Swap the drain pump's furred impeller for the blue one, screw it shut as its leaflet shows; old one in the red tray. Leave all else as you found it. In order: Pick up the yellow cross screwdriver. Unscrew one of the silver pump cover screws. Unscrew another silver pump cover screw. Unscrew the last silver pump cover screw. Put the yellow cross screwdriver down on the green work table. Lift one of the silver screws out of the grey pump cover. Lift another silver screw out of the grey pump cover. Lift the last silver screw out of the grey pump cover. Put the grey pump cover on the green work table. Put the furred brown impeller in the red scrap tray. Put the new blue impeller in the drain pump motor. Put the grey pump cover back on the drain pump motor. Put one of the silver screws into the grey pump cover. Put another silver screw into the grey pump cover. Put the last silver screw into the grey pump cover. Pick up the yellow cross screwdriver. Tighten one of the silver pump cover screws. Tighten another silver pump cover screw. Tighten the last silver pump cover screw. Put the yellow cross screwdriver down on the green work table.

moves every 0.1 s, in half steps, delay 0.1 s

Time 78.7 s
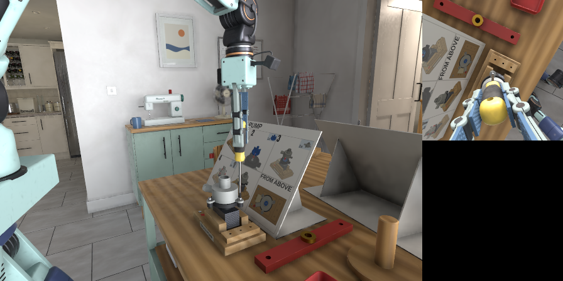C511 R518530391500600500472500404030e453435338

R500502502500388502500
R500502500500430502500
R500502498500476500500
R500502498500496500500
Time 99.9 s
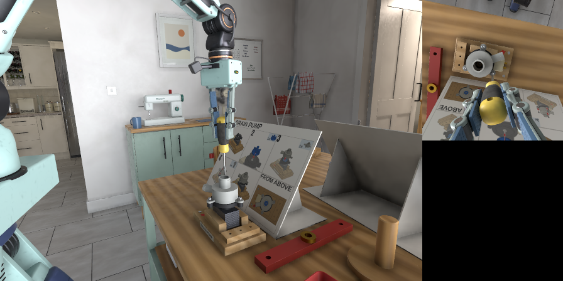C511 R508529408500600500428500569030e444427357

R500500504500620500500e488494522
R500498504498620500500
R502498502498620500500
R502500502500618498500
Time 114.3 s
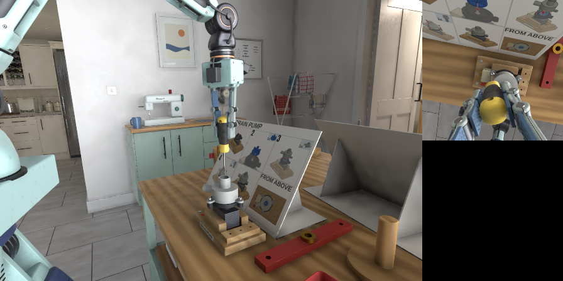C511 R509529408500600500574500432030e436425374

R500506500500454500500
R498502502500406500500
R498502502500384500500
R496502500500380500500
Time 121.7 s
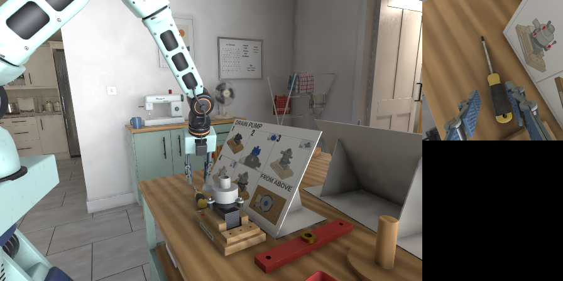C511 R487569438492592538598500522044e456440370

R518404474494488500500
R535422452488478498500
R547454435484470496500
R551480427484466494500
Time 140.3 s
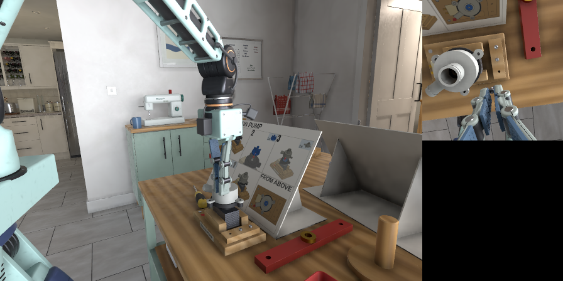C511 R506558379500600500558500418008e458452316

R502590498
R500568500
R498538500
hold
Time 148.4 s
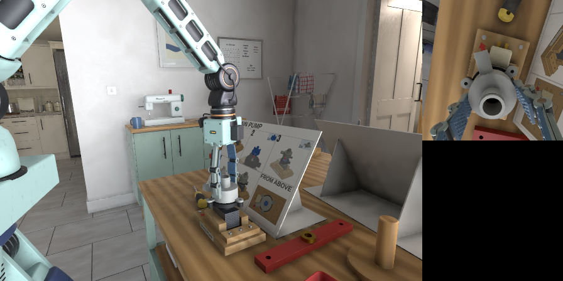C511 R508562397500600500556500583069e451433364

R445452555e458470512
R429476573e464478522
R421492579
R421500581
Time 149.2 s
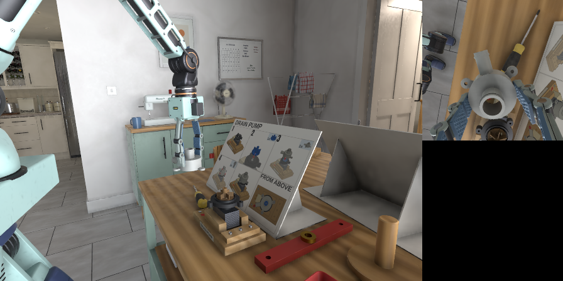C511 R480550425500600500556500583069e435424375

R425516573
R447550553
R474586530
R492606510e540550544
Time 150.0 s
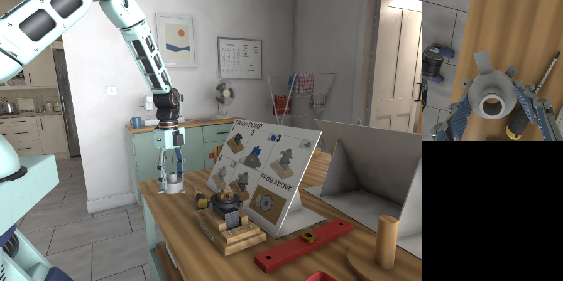C511 R464578442499600500556501583069e441438395

R500532498e508518514
R500516500e504508508
R500514500
hold
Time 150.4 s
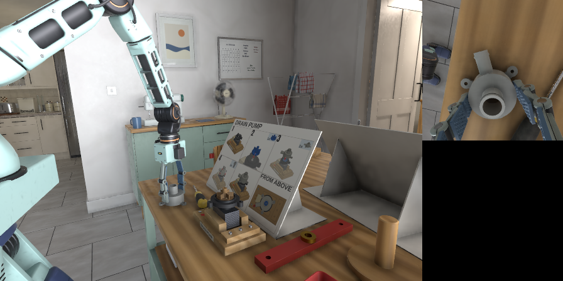C511 R464587442500600500556500583069e444444399

hold
R502508498500500500526
hold
hold
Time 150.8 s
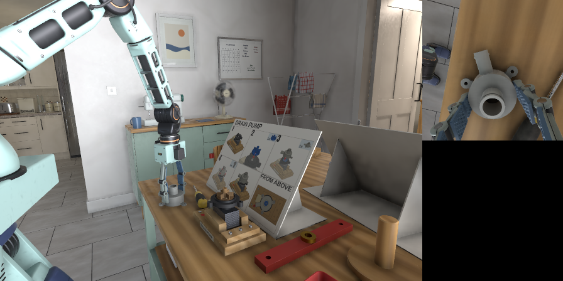C511 R464588442500600500556500583070e444444399

hold
hold
hold
hold
hold
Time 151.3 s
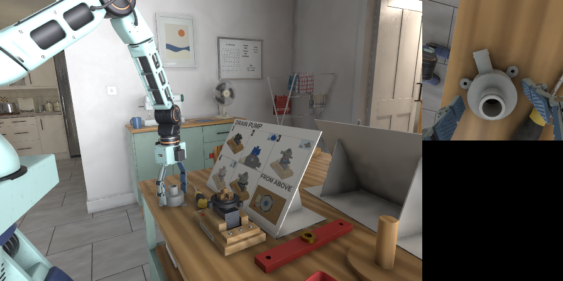C511 R465588442500600500556500583095e444444399

R500462502
R498420502
R498394500
R500392498500500500460
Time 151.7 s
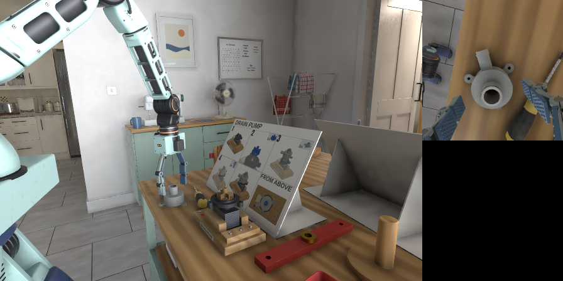C511 R464577442500600500556500583095e442439396

R508392492500500500460
R520400478500500502460
R545436452500500502460e497474444
R569476433498500502466e519492450
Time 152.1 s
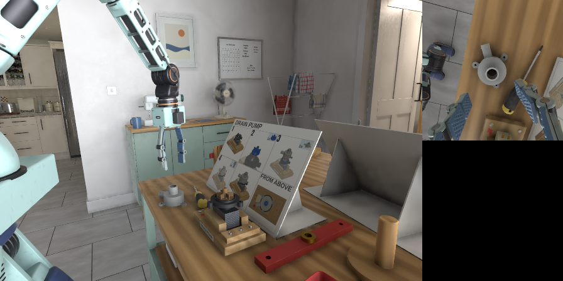C511 R467556438501600501556499583067e434427384

R581496419
R581500419
R581500419
R579500421
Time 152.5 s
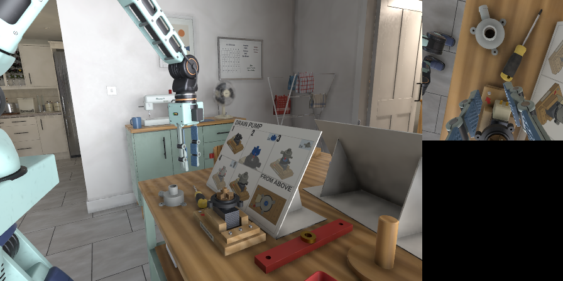C511 R484554421500600500556500583040e438426374

R579500419
R579500419
R573500427
R563500437
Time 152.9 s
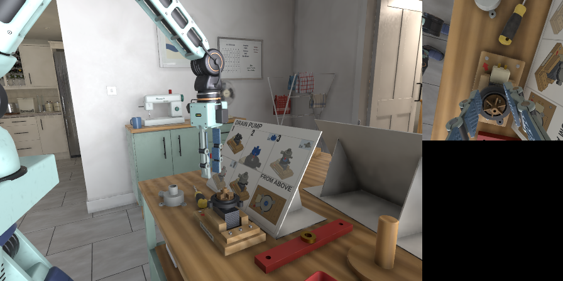C511 R501554404500600500556500583040e444428367

R536500462
R514500486
R500500500500500498500
hold
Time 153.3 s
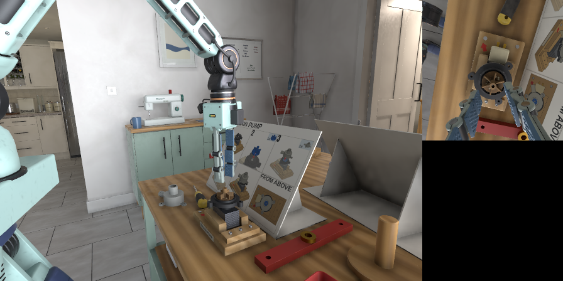C511 R507554397500600500556500583040e448430363

hold
R500518500e512510496
R502538500
R500544500
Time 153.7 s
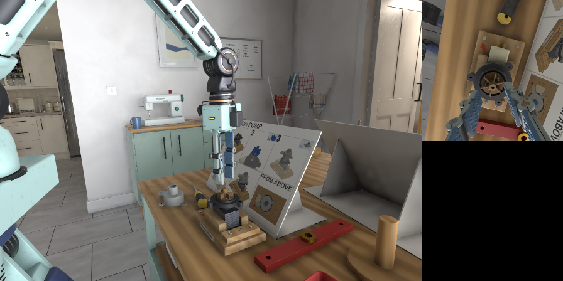C511 R507557397500600500556500583040e448431362

R500536502
R498520502
R500506500
hold
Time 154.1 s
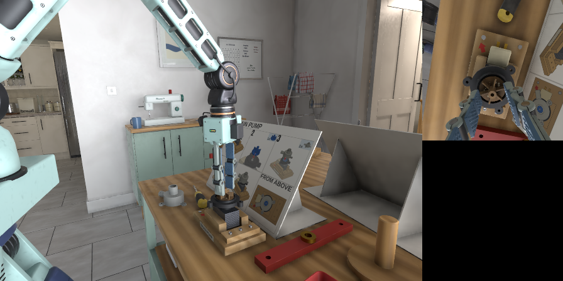C511 R507563397500600500556500583040e452434363

hold
R500500500500500500460
hold
hold
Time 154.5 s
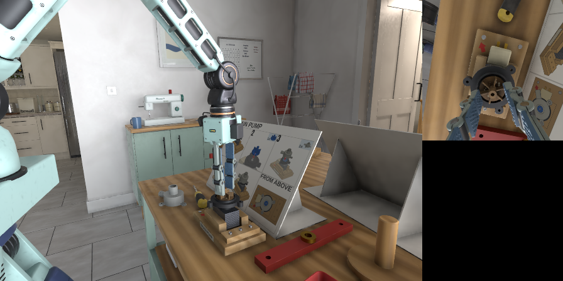C511 R507563397500600500556500583034e452434363

hold
hold
hold
hold
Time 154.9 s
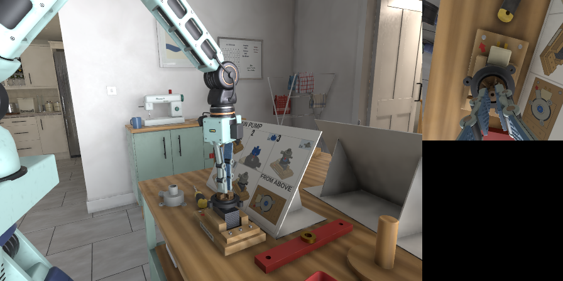C511 R507563397500600500556500583012e452434363

hold
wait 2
R502460496
R508426486
R526432456
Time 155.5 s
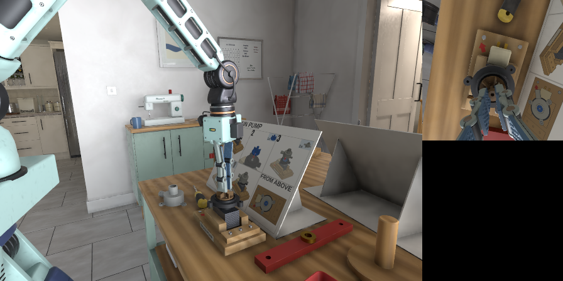C511 R508560397500600500556500583011e450433363

R547464427
R559488409
R561498403
R561500403
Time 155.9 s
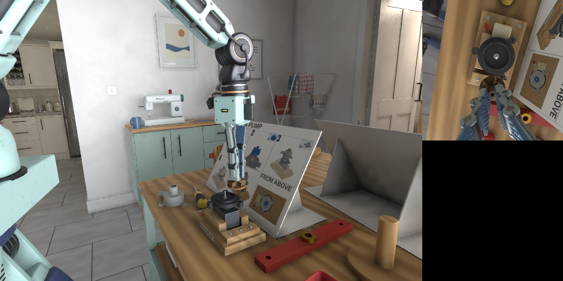C511 R516550383500600500556500583011e449431356

R561500403e527526452
R559500405e529528452
R559500403
R561500403
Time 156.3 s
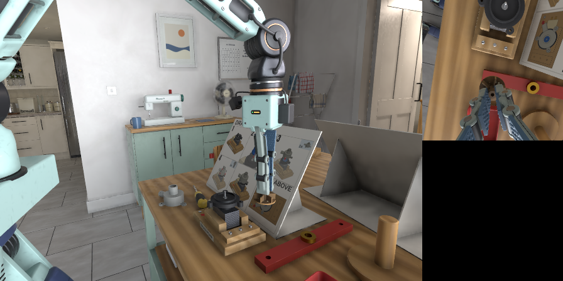C511 R529550362500600500556500583011e455436346

R559502405
R559500403
R557506407
R551532421
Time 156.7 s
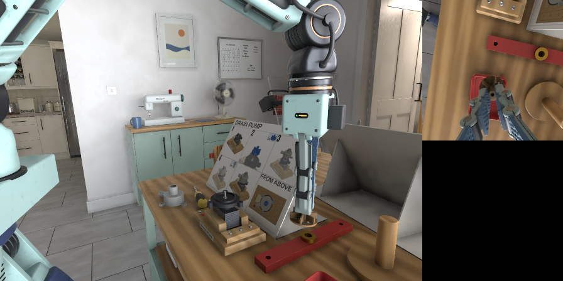C511 R541550341500600500556500583011e461445337

R539564442
R520586470
R506586492
R500556502
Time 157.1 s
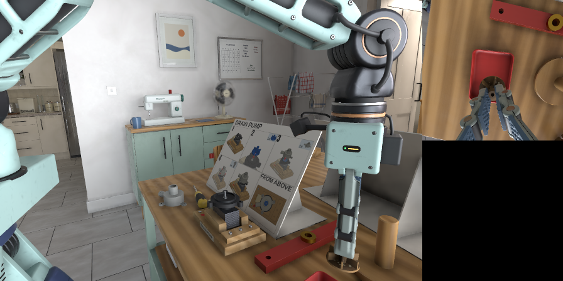C511 R549562327499600500556500583011e469459332

hold
hold
hold
R496526498
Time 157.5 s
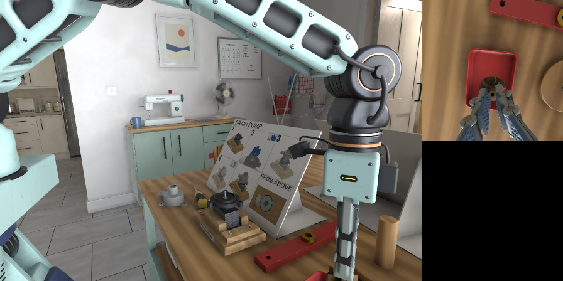C511 R549569328500600500556500583011e470461332

R490552494
R492566494
R498562498
R500544500500500500500
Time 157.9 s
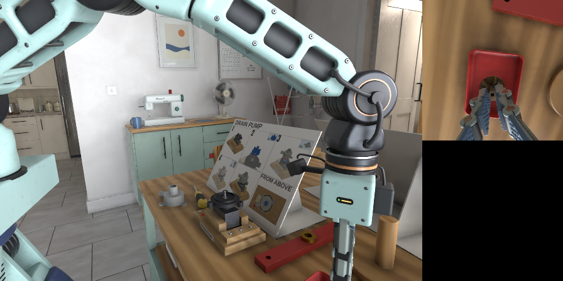C511 R548578327500600500556500583011e472465331

R500524500
R500514500
R500512500e502510492
R500508500
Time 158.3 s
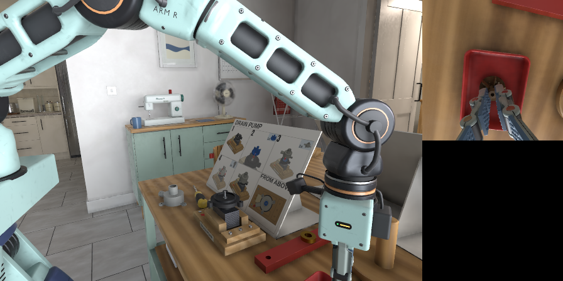C511 R548585327500600500556500583011e473469331

hold
hold
R500506500500500502521
hold
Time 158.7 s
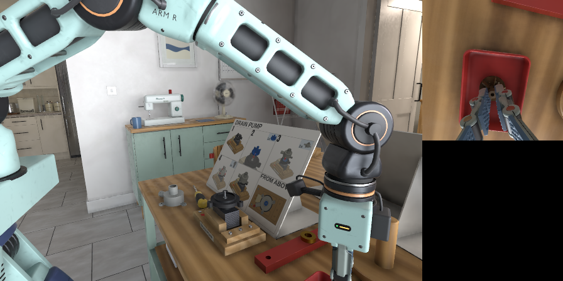C511 R548586327500600500556500583011e473470330

hold
hold
hold
hold
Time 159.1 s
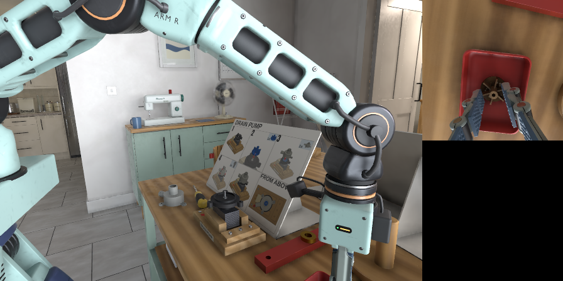C511 R548586327500600500556501583032e474471331

hold
hold
R500452500
R500404500
R500378500
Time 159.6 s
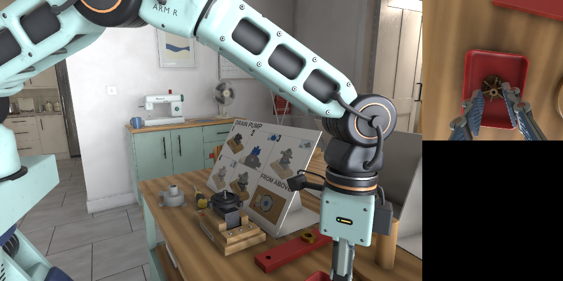C511 R548580327500600499556500583032e473469331

R496386502502500500500
R494388502
R482392502
R454410505
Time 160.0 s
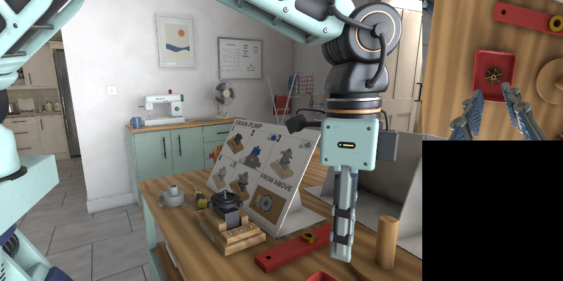C511 R547555327501600500556499583032e466455332

R422438507
R402470511e428420497
R400490511
R434500507
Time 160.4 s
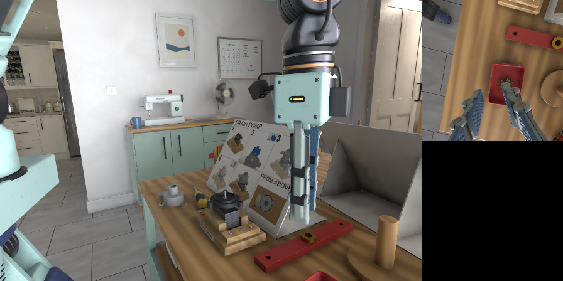C511 R530544329501600500556500583032e453437332

R478500502
R500502500
hold
hold
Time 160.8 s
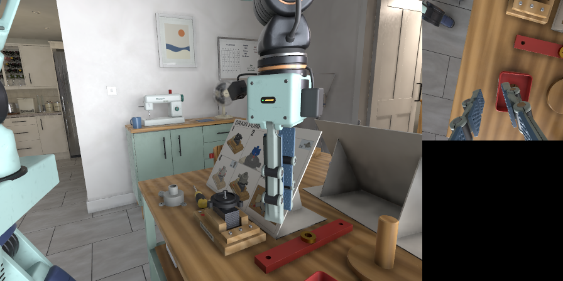C511 R524544330500600500556500583032e447432332

B499502503
B499505510
B498509518
B498513525
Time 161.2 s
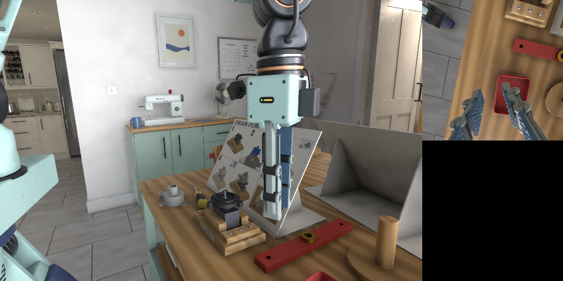C511 R524544334500600500554500584032e447432334

B497517532
B496520539
B495522545
B495525552
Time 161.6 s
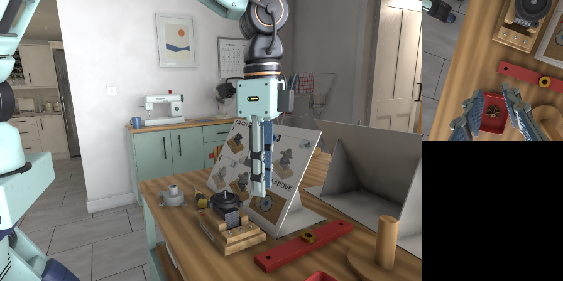C511 R522544355500600500545500589032e445432346

B494528557
B493531561
B493533566
B492535570
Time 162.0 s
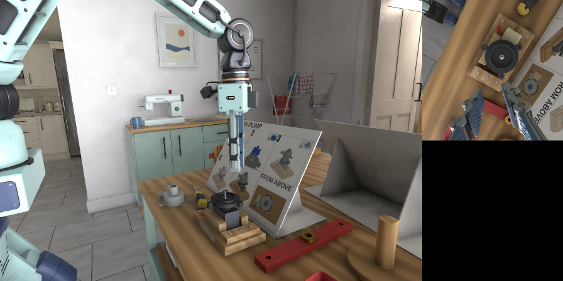C511 R513544391500600500529500596032e440432367

B492535571
B491537575
B491538577
B491539578
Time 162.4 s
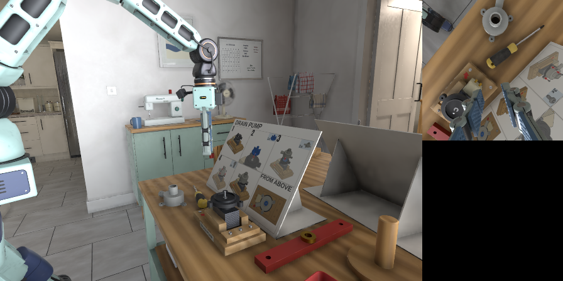C511 R493544432500600500507500600032e427432393

B491538577
B491538577
B491537575
B491536573
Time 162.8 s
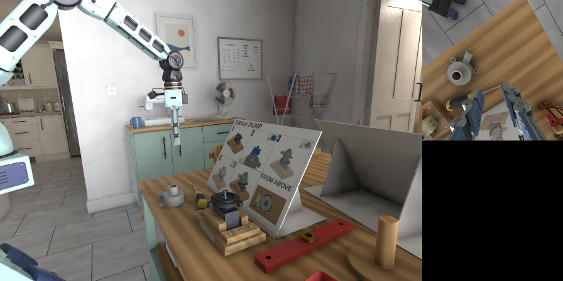C511 R463544470500600500484500599032e407432417

B492535571
B493533567
B493532563
B493529559
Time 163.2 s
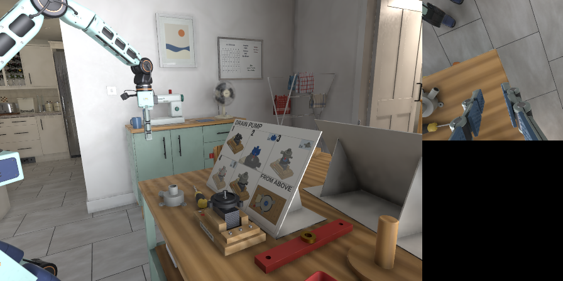C511 R428544498500600500464500593032e385432434

B494527554
B495524549
B496521542
B497518536
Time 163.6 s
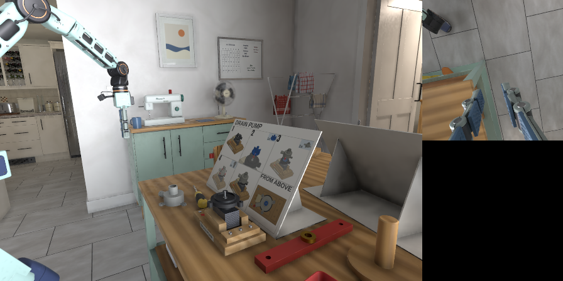C511 R399544513500600500449500586032e365432444

B497515530
B498511522
B499507515
B500504507
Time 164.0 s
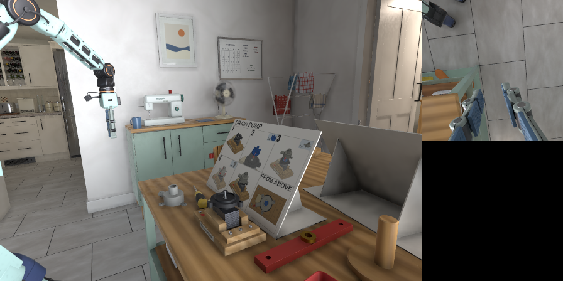C511 R383544519500600500442500582032e354432448

hold
B504502496
B509504493
B514506490
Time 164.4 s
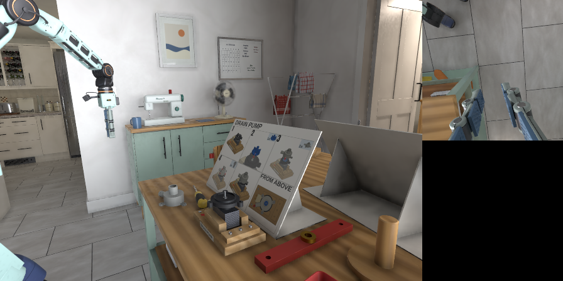C511 R382544520500600500442500582032e352432449

B519508487
B523510483
B527512479
B531514476
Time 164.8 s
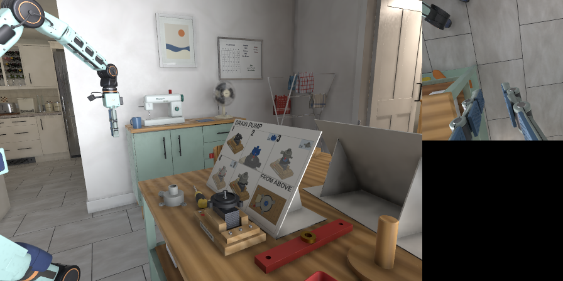C511 R385544526500600500446500584032e352432455

B535516474
B540517471
B543518468
B547520465
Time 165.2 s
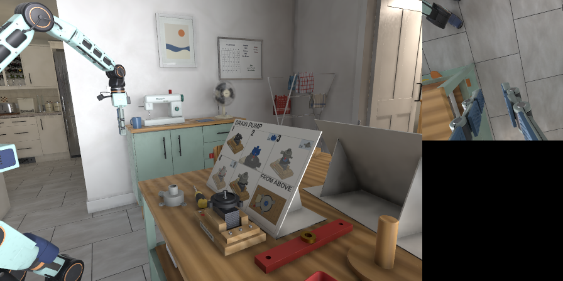C511 R391544537500600500453500588032e352432468

B550521463
B553522461
B556523459
B559524457
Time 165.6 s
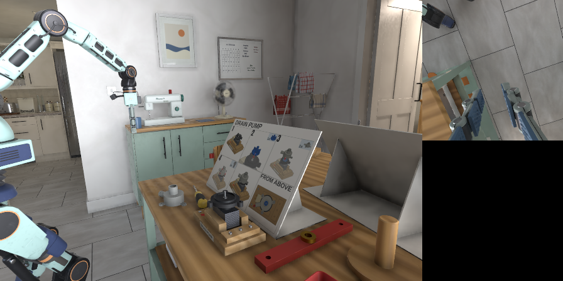C511 R401544550500600500464500593032e354432486

B562526454
B563526453
B565526452
B567527451
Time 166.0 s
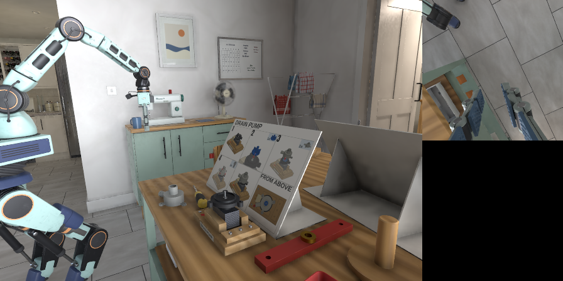C511 R414544565500600500477500597032e359432507

B568528450
B569528449
B570528448
B569528449
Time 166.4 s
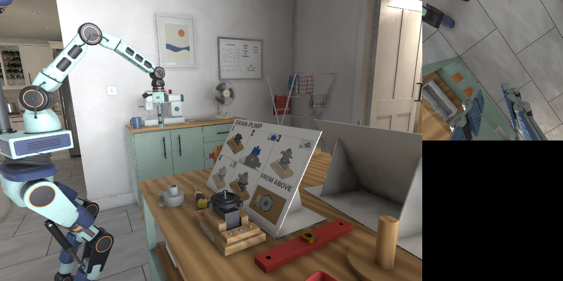C511 R432544579500600500492500600032e369432530

B570528448
B569528449
B570528448
B569528450
